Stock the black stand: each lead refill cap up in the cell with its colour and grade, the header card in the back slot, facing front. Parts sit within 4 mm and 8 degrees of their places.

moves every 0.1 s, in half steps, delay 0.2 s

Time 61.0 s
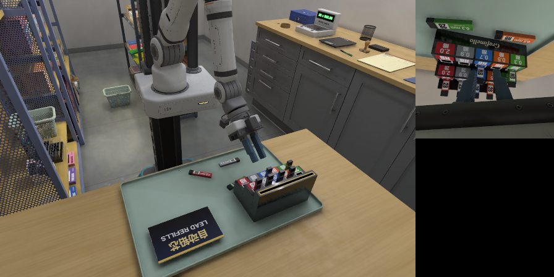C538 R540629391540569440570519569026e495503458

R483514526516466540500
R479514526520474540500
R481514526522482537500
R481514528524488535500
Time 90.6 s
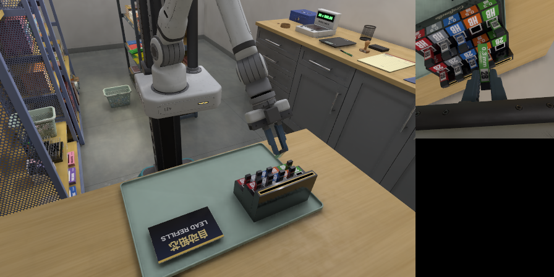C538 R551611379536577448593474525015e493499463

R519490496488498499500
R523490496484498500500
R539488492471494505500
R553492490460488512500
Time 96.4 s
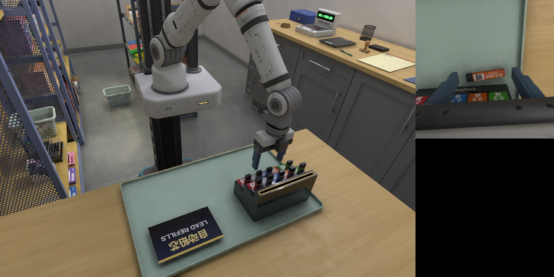C538 R551641400498600503590500543087e510517449

R500530500
R502530500
R500522500
R500512500
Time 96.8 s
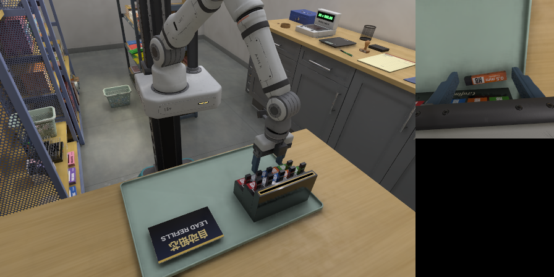C538 R551647400498600503590500543087e511520447

hold
R500502502500500500485
R500502502
R500504500
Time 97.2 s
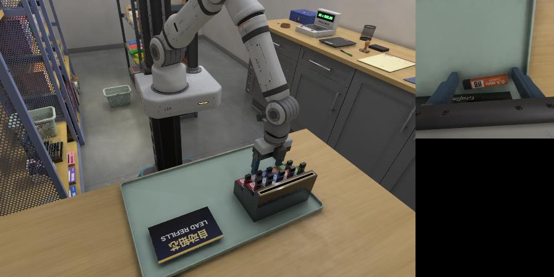C538 R551648400498600503590500543087e512521447

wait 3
R500500500500500500496
hold
hold
R496496504
R491494509498500498500
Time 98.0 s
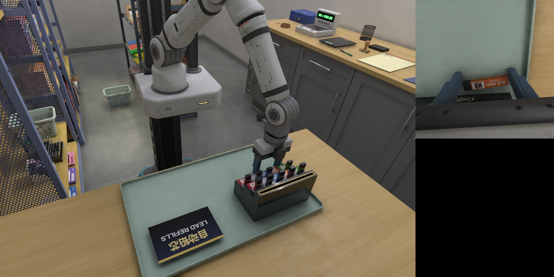C538 R551649400498600503590500543075e512521446

R486494517
R483496522500500500500
R481498524
R481500522
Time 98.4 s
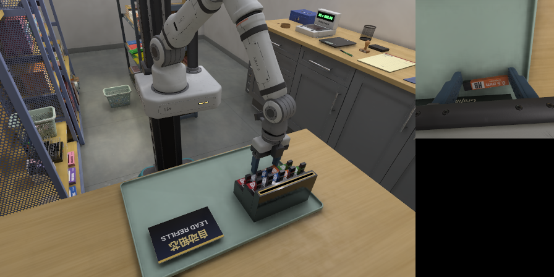C538 R548648403499600502590500543075e511519448

R484504518
R491508513
hold
R498502504
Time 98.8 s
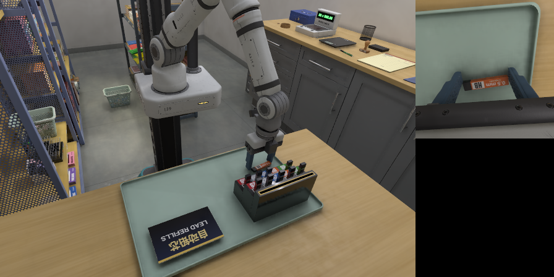C538 R545648406499600503590500543075e510517449

hold
hold
R500500500500500500512
R500498500
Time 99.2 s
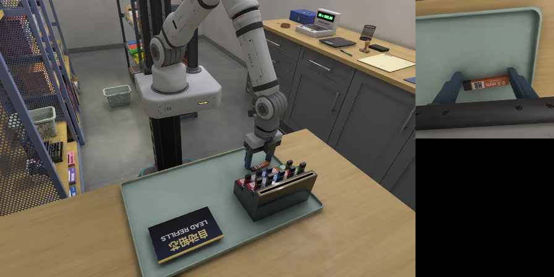C538 R545649407499600503590500543075e509517450

hold
R500494500
R500484500
R500474500502504500500
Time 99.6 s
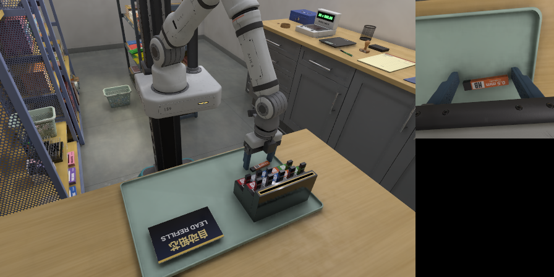C538 R545648407499600503590500543087e509516450

R496474502508522497500
R494480503515542496460
R492484503517554496460
R494486501519558496460
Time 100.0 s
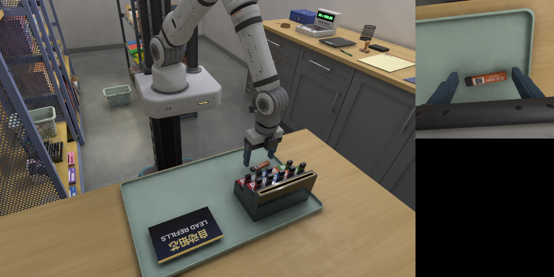C538 R545644407501600506594497533087e507514450

R496488500519558494460
R496490498519558494461
R496492498519558494500
R498492496519558494500
